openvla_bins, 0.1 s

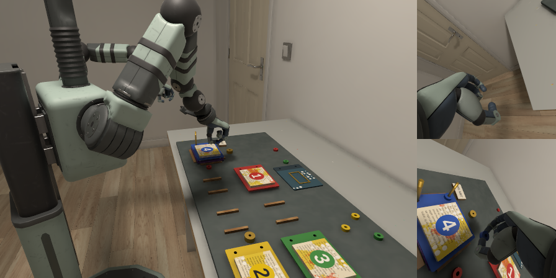R 35 17 947, 2 92 39, 85 -22 47, 7, tips 15 25 90, 15 51 91, 5 38 52, -9 36 47. L -206 -180 1295, 2 92 39, -69 29 -66, 17, tips 14 -19 90, 14 -60 91, 6 -36 63, -8 -34 56. Base. Camera 469, -2 -92 -39

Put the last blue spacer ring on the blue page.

116 120 140 129 126 128 0 128 128 128 128 128 128 128 128 128 128 128 128 128 128 128 128 128 128 56 128 128 128 128 128 128 128 128 128 128 128 128 128 128 128
